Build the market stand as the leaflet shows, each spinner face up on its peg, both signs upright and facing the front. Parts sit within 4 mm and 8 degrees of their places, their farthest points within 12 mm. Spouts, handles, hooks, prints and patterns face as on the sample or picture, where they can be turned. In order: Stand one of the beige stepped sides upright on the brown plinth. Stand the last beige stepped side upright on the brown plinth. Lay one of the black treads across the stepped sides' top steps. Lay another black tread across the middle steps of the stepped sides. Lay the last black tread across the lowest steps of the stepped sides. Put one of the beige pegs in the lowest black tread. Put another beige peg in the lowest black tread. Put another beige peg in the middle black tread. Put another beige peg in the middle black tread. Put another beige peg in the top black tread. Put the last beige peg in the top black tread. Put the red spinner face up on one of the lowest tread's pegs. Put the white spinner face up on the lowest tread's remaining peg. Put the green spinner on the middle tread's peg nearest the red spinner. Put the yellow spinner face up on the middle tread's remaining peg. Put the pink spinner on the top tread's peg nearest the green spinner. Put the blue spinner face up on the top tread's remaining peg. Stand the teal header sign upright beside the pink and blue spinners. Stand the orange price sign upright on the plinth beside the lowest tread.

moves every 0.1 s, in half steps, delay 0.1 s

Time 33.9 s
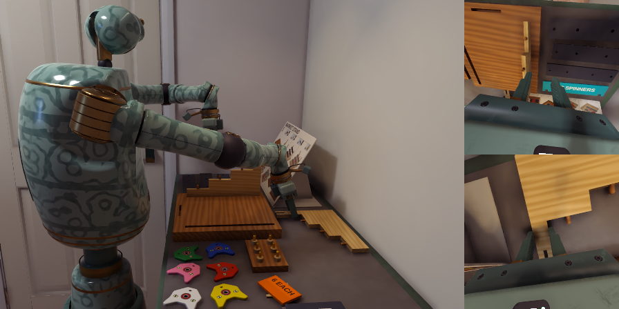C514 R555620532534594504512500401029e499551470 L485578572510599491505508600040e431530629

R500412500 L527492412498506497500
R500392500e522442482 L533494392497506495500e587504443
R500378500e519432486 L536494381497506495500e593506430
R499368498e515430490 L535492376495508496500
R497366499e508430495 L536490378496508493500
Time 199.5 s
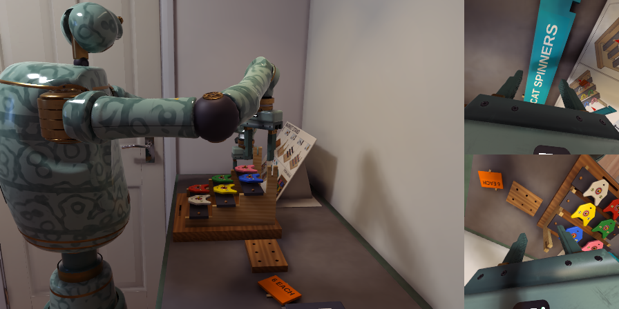C514 R521560483501600500426501568061e493523418 L516613612500600500599500516073e445549598

R517498407501570502500
R519498406498570501500
R517500404498570501500
R516502409500566500500
R512514426500554500500
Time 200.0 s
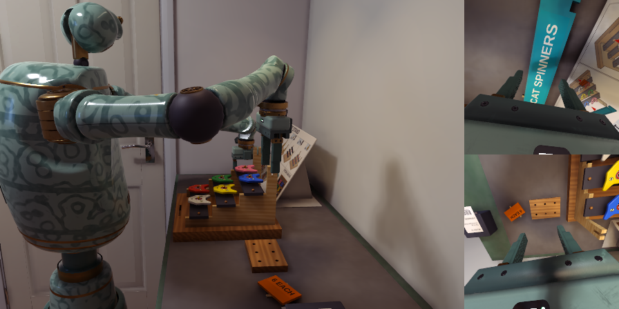C514 R525560457500600500483500599061e486520398 L516613612500600500599499516073e445549599

R508530445498540501500
R504536469498524501500
R503532489
R501518497
hold
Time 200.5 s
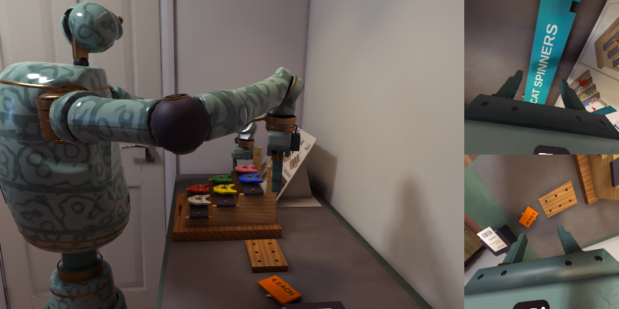C514 R528567445499600500515500599061e481522391 L516613612500600500599500516073e445549599

R498500501
R498500501
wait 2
L498508501
L498520501
L500528500
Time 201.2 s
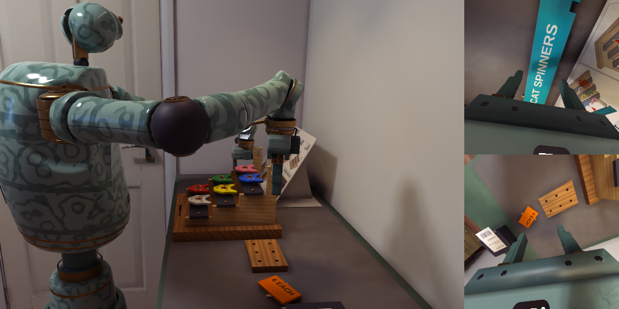C514 R528568445500600500515500599061e481523391 L516613612500600501599500516073e445549598

L500532500
L499528498
L497522499
L498512501
L500504500
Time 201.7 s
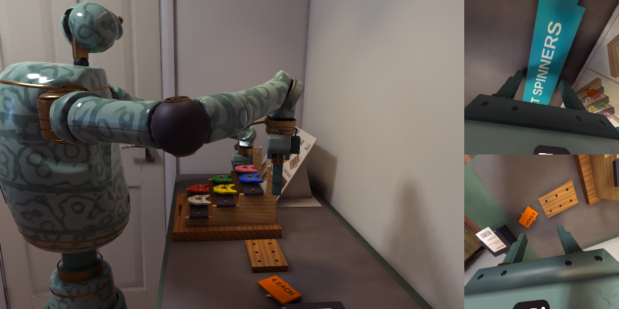C514 R528568445500600500515500599061e481523391 L516621612500600500599500516073e447552595

hold
hold
L498498501500500500460
L498498501500500500460
L500498500500500500460
